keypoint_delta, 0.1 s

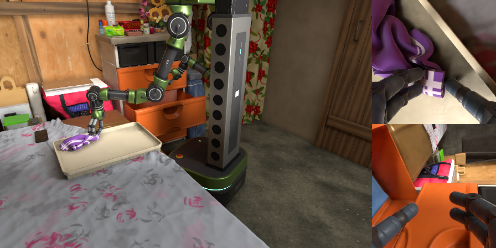R -185 486 1885, -94 31 -15, -30 -95 -5, 39, tips 0 -29 145, 12 28 146, -12 27 146. L -531 667 1333, -13 87 -48, 24 50 83, 28, tips 0 23 146, 12 -22 147, -12 -22 147. Base. Camera 1192, 0 41 91, 100 0 0

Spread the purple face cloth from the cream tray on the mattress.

R500500500501504500498496500t500500500i500500500m500500500 L501502499496495494500504508t500495500i500506500m500506500 B500500500
